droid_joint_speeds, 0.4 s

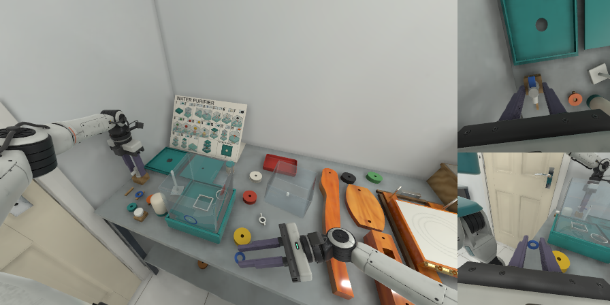R joints 50 34 -86 86 140 -50 78, 341 55 61, -32 90 -31, 94 33 0, 29. L joints 80 54 -100 35 -78 76 -20, 511 596 60, -1 0 -100, -1 -100 0, 46. Torso joints 384. Base. Head 20 38. Camera 151 29 585, 74 27 -62, 34 -94 0

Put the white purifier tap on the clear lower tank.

[0.00, 0.00, 0.00, 0.00, 0.00, 0.00, 0.00, 0.80, 0.00, 0.00, 0.00, 0.00, 0.00, 0.00, 0.00, 0.96, 0.000, 0.000, 0.000, 0.000, 0.00, 0.00]
